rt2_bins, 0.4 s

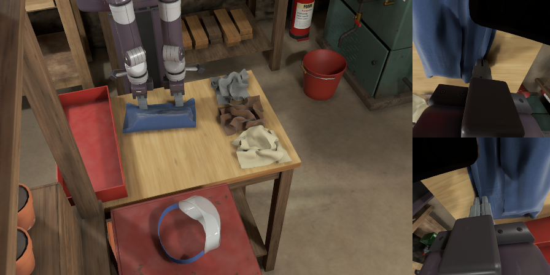R 397 -59 813, -1 0 -100, 98 -18 -1, 6. L 420 70 813, 1 1 -100, -99 16 -1, 2. Base. Camera 1568 -89 1874, -66 15 -74, 25 97 -3

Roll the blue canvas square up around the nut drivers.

0 131 127 141 128 128 128 242 131 127 141 127 131 128 247 128 128 128
